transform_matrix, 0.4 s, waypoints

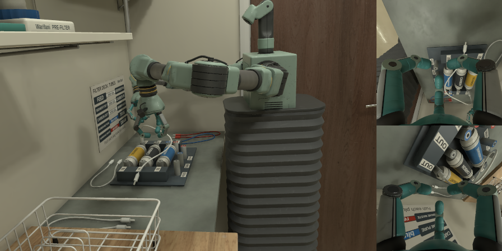R 609 -167 163, -9 54 -84, -4 84 54, 33, tips 0 -24 133, 21 12 133, -21 12 132. L 460 297 227, -5 -8 -100, 94 34 -8, 32, tips 0 24 133, 21 -12 133, -21 -12 133. Base. Camera 269 1345 552, 7 -96 -27, -100 -5 -6
right matrix: -0.995 -0.043 -0.086 0.609 -0.083 0.837 0.540 -0.167 0.049 0.545 -0.837 0.163; gripper: 0.033; thumb: 0.000 -0.024 0.133; index: 0.021 0.012 0.133; middle: -0.021 0.012 0.132
left matrix: -0.348 0.936 -0.053 0.460 0.935 0.343 -0.084 0.297 -0.061 -0.079 -0.995 0.227; gripper: 0.032; thumb: 0.000 0.024 0.133; index: 0.021 -0.012 0.133; middle: -0.021 -0.012 0.133
base: 0.000 0.000 0.000

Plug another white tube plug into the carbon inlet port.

right matrix: -0.995 -0.043 -0.087 0.609 -0.083 0.837 0.540 -0.168 0.049 0.545 -0.837 0.163; thumb: 0.000 -0.025 0.133; index: 0.022 0.013 0.133
left matrix: 0.192 0.977 -0.092 0.521 0.965 -0.205 -0.166 0.206 -0.181 -0.057 -0.982 0.169
